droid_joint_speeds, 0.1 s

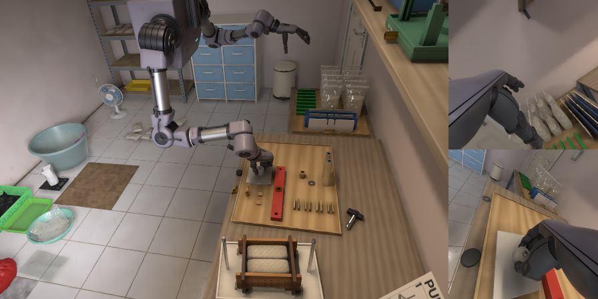R joints -8 11 108 42 -79 -57, 380 -229 40, 0 0 -100, 50 87 0, 25, tips 14 28 123, 22 69 125, 5 68 125, -11 40 59, -27 37 54. L joints -8 51 132 19 -57 39, 499 380 347, 43 0 -90, -90 0 -43, 96, tips 15 12 123, 26 -105 124, 5 -106 125, -16 -106 122, -40 -102 103. Torso joints 558. Base. Camera 503 -1161 872, -22 77 -61, 97 21 -8

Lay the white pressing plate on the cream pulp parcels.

[0.00, 0.00, 0.00, 0.00, 0.00, 0.00, 0.89, 0.000, -0.025, 0.015, 0.000, 0.015, 0.006, 0.000, 0.011, 0.006, -0.001, 0.005, -0.012, 0.000, 0.000, 0.000, 0.00, 0.00, 0.00, 0.00, 0.00, 0.00, 0.00, 0.000, 0.000, 0.000, 0.000, 0.000, 0.000, 0.000, 0.000, 0.000, 0.000, 0.000, 0.000, 0.000, 0.000, 0.000, 0.000, 0.000, 0.000, 0.00]
